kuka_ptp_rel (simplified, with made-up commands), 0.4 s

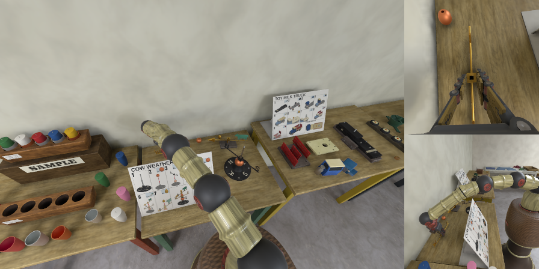R joints -17 75 6 41 -23 71 -52, 794 125 791, -8 -41 -91, -98 19 0, 25. Torso joints 250. Base. Camera 57 168 1740, 63 -23 -74, -33 -94 0

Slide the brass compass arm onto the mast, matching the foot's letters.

PTP_REL {A1 0.65, A2 -8.99, A3 2.88, A4 7.96, A5 -0.67, A6 -2.79, A7 -0.72}
GRIP(13.8)
